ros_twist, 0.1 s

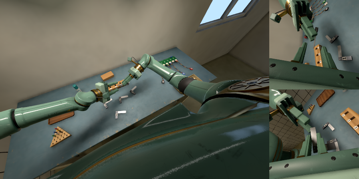R 450 -138 177, -14 90 -42, 84 -11 -53, 15. L 443 -79 183, 33 -85 -41, -50 22 -84, 40. Camera 99 -33 655, 48 -25 -84, -47 -88 0

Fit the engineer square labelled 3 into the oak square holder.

right_twist: {linear: {x: 0.000, y: 0.000, z: 0.000}, angular: {x: 0.00, y: 0.00, z: 0.00}}
right_gripper: {position: 0.000}
left_twist: {linear: {x: 0.018, y: -0.048, z: -0.021}, angular: {x: 0.00, y: 0.00, z: 0.00}}
left_gripper: {position: 0.040}
